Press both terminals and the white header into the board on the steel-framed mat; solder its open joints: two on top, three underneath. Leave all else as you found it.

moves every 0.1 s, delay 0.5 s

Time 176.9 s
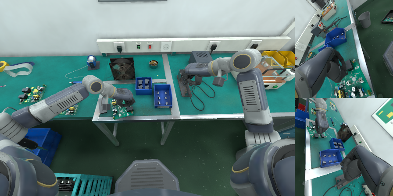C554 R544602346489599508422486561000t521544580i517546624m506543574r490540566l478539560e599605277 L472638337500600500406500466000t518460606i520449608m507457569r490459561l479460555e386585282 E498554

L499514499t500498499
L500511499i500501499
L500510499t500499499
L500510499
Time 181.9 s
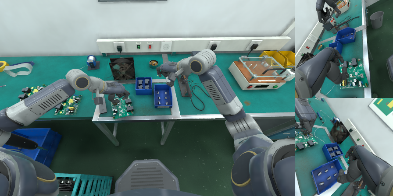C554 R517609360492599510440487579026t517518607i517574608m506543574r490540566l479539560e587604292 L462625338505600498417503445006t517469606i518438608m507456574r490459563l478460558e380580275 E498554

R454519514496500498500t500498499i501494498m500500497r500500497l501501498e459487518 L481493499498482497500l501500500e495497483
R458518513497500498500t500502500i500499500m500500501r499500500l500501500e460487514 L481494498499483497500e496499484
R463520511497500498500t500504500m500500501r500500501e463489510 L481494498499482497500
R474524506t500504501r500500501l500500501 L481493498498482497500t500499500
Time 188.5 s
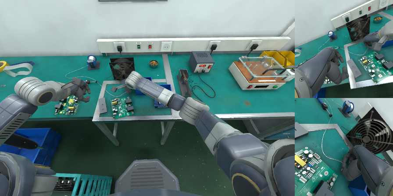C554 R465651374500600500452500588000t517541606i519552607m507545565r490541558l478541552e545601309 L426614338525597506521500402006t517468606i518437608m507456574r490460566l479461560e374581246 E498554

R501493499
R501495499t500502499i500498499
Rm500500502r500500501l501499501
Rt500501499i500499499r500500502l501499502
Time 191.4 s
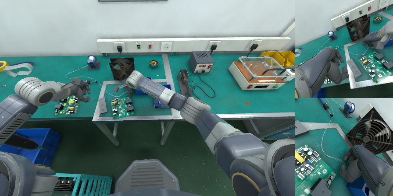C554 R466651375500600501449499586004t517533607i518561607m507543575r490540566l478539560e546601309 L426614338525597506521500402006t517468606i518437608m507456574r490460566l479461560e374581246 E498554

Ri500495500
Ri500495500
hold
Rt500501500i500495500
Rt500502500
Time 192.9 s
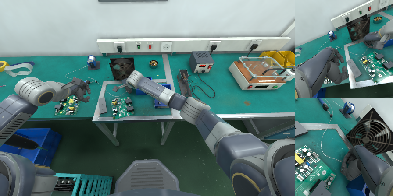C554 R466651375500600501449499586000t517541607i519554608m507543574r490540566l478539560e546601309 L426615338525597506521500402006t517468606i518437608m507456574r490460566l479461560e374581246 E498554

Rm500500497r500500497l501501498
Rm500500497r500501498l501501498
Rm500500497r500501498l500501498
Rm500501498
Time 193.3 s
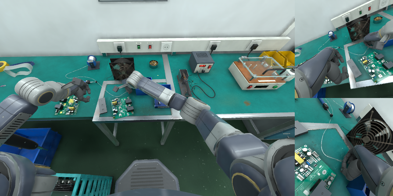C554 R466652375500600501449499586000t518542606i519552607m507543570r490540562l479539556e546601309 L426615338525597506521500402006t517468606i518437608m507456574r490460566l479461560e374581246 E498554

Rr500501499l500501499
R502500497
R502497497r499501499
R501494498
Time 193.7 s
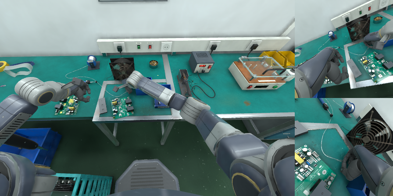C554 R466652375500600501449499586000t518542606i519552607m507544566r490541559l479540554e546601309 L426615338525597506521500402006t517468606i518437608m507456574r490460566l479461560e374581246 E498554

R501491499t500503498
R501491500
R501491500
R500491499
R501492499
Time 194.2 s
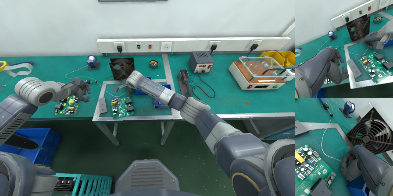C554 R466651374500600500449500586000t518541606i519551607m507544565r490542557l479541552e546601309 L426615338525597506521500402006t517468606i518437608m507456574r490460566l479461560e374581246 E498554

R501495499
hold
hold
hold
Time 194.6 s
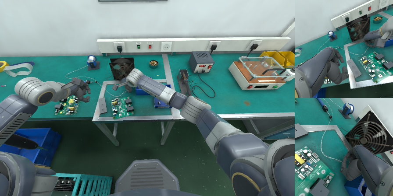C554 R466647375500600500449500586000t518541606i519552607m507544565r490542557l478542552e546600309 L426614338525597506521500402006t517468606i518437608m507456574r490460566l479461560e374581246 E498554

R501493499 L508498506499499498500
R501486499 L515497514499499496500
R501483500 L523497522499498494500
R501482500e501491506 L527496526498497492500
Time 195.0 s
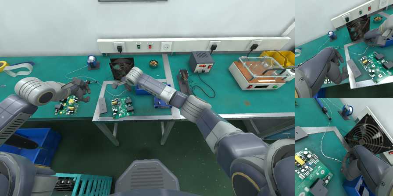C554 R466646374500600500449500586000t518541606i519552607m507544565r490542557l478542552e546599310 L426615338525597506521500402006t517468606i518437608m507456574r490460566l479461560e374581246 E498554

R501482499 L527495525498497492500
R501482498 L523496522499498493500e508499531
R502483497501501502500 L517497516499498495500
R503486495502503503500 L512497510500499497500
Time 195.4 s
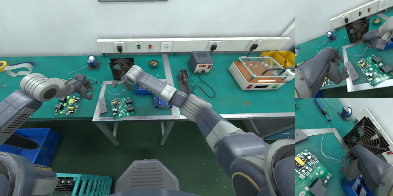C554 R466642374500600500449500586000t518541606i519552607m507544565r490542557l478542552e547599310 L431614342529596505522498402006t517468606i518437608m507456574r490460566l479461560e374581250 E498554

R505493492504504505500 L507498505
R505498490506505507500
R506500490506507508500 L501499499
R505500489506507508500
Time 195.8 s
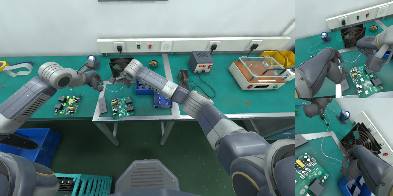C554 R466634374499600501450499586000t518541606i519552607m507544565r490542557l478542552e548595312 L442612353540592503525492404006t517468606i518437608m507456574r490460566l479461560e378581267 E498554

R505500489506506508500
R505500489506506508500
R506500490506507508500
R505500489506507508500e508516483
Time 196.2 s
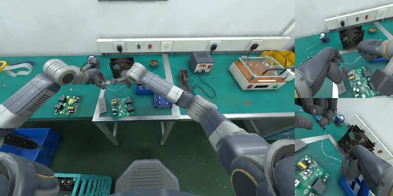C554 R468632371490599509458488590000t518541606i519552607m507544565r490542557l478542552e553602308 L444612355541591503525492404006t517468606i518437608m507456574r490460566l479461560e378581269 E498554

R505500489507507507500
R505500489507506507500
R505500489506506508500
R505500490506507508500
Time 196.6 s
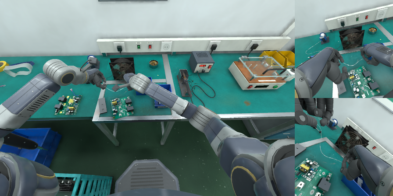C554 R469632367481596518467476591000t518541606i519552607m507544565r490542557l478542552e557608302 L444612355541591503525492404006t517468606i518437608m507456574r490460566l479461560e378581269 E498554

R505499490506506508500
R505500490506506507500
R504500492505505505500
R502500494503503504500
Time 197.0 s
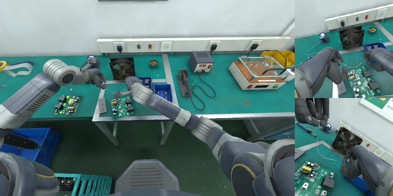C554 R471632364473591530480464591000t518541606i519551607m507544565r490542557l478542552e559615294 L444612355541591503525492404006t517468606i518437608m507456574r490460566l479461560e378581269 E498554

R502500497
R501500498501501501500
hold
R501500499500500500500
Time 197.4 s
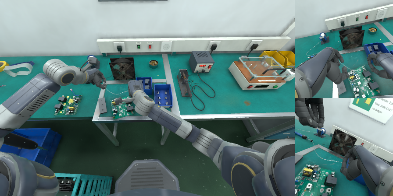C554 R472632360466584541494454589000t518541606i519551607m507544565r490542557l478542552e560624281 L444612355541591503525492404006t517468606i518437608m507456574r490460566l479461560e378581269 E498554

hold
hold
L509505500
L518510500
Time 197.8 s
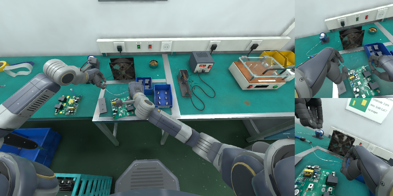C554 R472632359465583544496452588000t518541606i519551607m507544565r490542557l478542552e559625279 L444612355541591503525492404006t517468606i518437608m507456574r490460566l479461560e378581269 E498554

L524514500
L526516500e510508514
L523514500e509506513
L519512500e509507511
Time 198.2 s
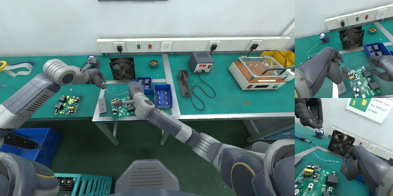C554 R472632359465583543496453588000t518541606i519551607m507544565r490542557l478542552e559625279 L444612355541591503525492404006t517468606i518437608m507456574r490460566l479461560e378581269 E498554

L514510500e507506508
L509508499
L504504499
hold
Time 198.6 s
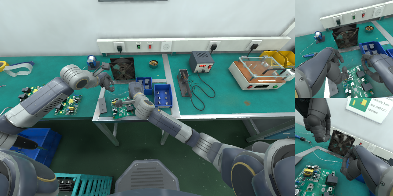C554 R472632359465583543496453588000t518541606i519551607m507544565r490542557l478542552e559625279 L455619355541591503525492404006t517468606i518437608m507456574r490460566l479461560e383586276 E498554

hold
hold
hold
L500502499501498497500
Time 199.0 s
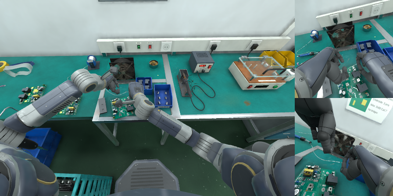C554 R472632359465583543496453588000t518541606i519551607m507544565r490542557l478542552e559625279 L459623355541591503525492404006t517468606i518437608m507456574r490460566l479461560e385588278 E498554

L500506498502496493500
L501510497503494489500
L501511497505492487500
L501511496505491486500
L502511496505492486500e509526471
L502510497504494489500e509521476
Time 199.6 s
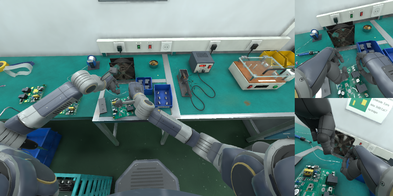C554 R472632359465583543496453588000t518541606i519551607m507544565r490542557l478542552e559625279 L459624355546589506528492404006t517468606i518437608m507456574r490460566l479461560e385591275 E498554

L502508498503495491500e510517481
L503507499502496494500
L505507500501498497500
L507507501
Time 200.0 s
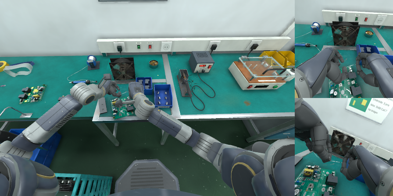C554 R472632359465583543496453588000t518541606i519551607m507544565r490542557l478542552e559625279 L460629355561577518538492408006t517468606i518437608m507456574r490460566l479461560e388603262 E498554

L507506501
L505503500i500501500
hold
hold
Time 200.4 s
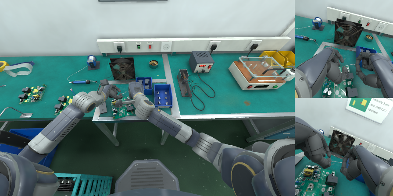C554 R472632359465583543496453588000t518541606i519551607m507544565r490542557l478542552e559625279 L461632355567570524542491410006t517468606i518437608m507456574r490460566l479461560e391608256 E498554

Lt500497500i500504500
Lt500496500i500505500
hold
Li501505500
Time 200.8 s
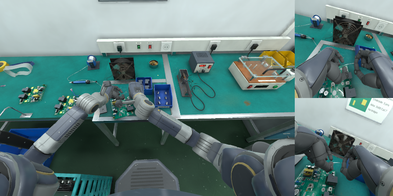C554 R472632359465583543496453588000t518541606i519551607m507544565r490542557l478542552e559625279 L463634355567570524542491410005t517468606i518438608m507456574r490460566l479461560e393611257 E498554

Lt500498500i501505500
Li501505500
Lt500498500i500505499
Lt500497500i500505499
Lt500496500
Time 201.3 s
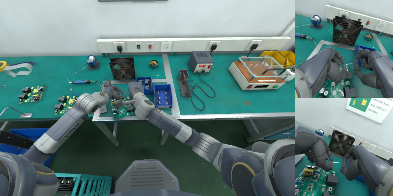C554 R472632359465583543496453588000t518541606i519551607m507544565r490542557l478542552e559625279 L463634355567570524542491410000t517464606i518442608m507456574r490460566l479461560e393610257 E498554

Lt500496500i501504499
Lt500495500
Lt500495499
Lt500494499i500503498
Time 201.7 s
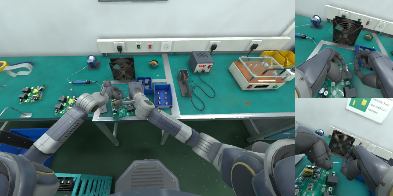C554 R472632359465583543496453588000t518541606i519551607m507544565r490542557l478542552e559625279 L463634356567570524542491410000t517462606i519449608m507456574r490460566l479461560e393610257 E498554

Lt501494499
Lt501494499
Lt501497498i501503498
Lt501495496i501505496m500500498r500500498l500499498
Lt501494496i501506496m500500497r500500497l500500497
Lm500500497r500500497
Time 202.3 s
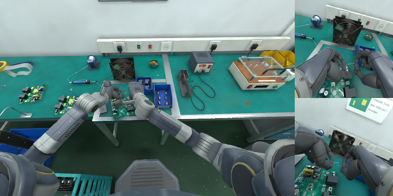C554 R472632359465583543496453588000t518541606i519551607m507544565r490542557l478542552e559625279 L463634356567570524542491410000t517460608i520449609m507456574r490460566l479461560e393610257 E498554

Lm500500497r500500497l501500497
Lm500500497r500500497
Lm500500497r500500497l501499498
Lm500500497r500500497l500499498
hold
Lt501498498i500501498m499500500r500500501l501500500
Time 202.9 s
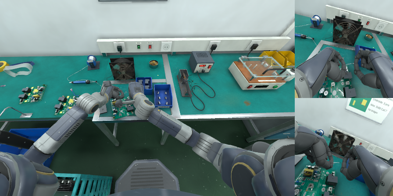C554 R472632359465583543496453588000t518541606i519551607m507544565r490542557l478542552e559625279 L463634356567570524542491410000t517458607i519449608m507456570r490460562l479461556e393610257 E498554

Lt501505498i500494499m499501504l501502503
Lt501509500i499490499m500500504r500500506l500501506
Lt501509501i499491500
Lt500506500m500500502
Lm500500502r500500502
Lm500500502
Lm500500502
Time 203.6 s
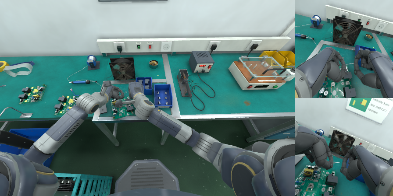C554 R472632359465583543496453588000t518541606i519551607m507544565r490542557l478542552e559625279 L463634356567570524542491410000t517461606i519446607m506456569r491460561l479461555e393610257 E498554

hold
L499499499
L495493499
L489486499
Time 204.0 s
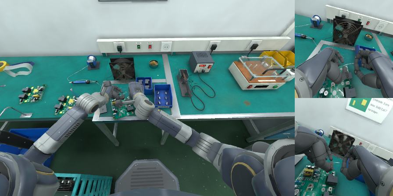C554 R472632359465583543496453588000t518541606i519551607m507544565r490542557l478542552e559625279 L463634356567570524542491410006t518468606i518438608m507456573r491460566l479461560e393610257 E498554

R501499500497500500500 L483480498502500501500
R501499500493500500500 L481478497503500502500
R500499500490501500500 L485483496505501505500e489489492
R501499500488501501500 L490490495508502507500e494495490
R501499500487500501500 L492494495510502508500e499501487
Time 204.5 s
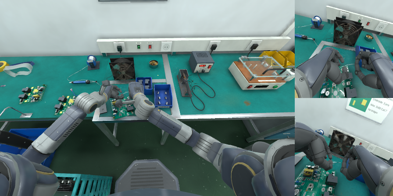C554 R472632359465583543496453588000t518541606i519551607m507544565r490542557l478542552e559625279 L461631356567570524542491410006t518468606i518438608m506456574r491460566l479461560e392609256 E498554

R501499499487500500500 L494495495510501508500e501503486
R501498500487501500500 L494495495509501508500e502503486
R501499500487500501500 L494495495509502508500
R501499500487500501500 L495496496509502508500
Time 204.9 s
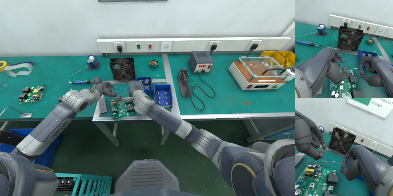C554 R472632359464588532497465594000t518541606i519551607m507544565r490542557l478542552e559622284 L453624354563572529541501409006t518468606i518438608m506456574r491460566l479461560e387605252 E498554

R501499500487501500500 L497497496508501507500
R500499499488501500500 L504500497505501504500
R501499499490500501500 L512503498503501502500
R501500500492500501500 L516505500501500501500
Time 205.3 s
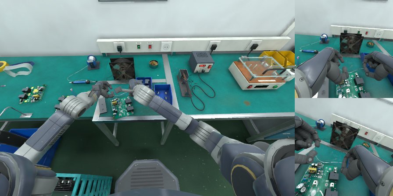C554 R472632359464592516498482598000t518541606i519551607m507544565r490542557l478542552e558619289 L450623353556574537538517409006t518468606i518438608m506456574r491460566l479461560e388606247 E498554

R501500500494500500500 L517505500
L515505500
L513504499
hold
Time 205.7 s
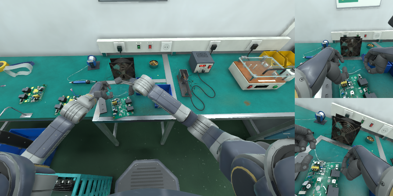C554 R472632358463593497499503600000t518541606i519551607m507544565r490542557l478542552e555614296 L451623352550575544534529411006t518468606i518438608m506456574r491460566l479461560e391610242 E498554

L503500499
hold
hold
hold
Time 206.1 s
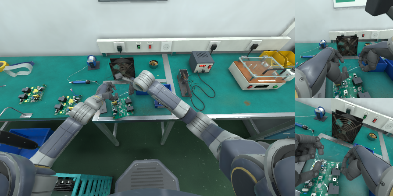C554 R472632358463593492499508600000t518541606i519551607m507544565r490542557l478542552e554613297 L457625353550575544535529411006t518468606i518438608m506456574r491460566l479461560e397615244 E498554

hold
L501504500502499497500
L503509500503498494500
L504512501504497491500
L505513501505496490500
L505512501504497491500
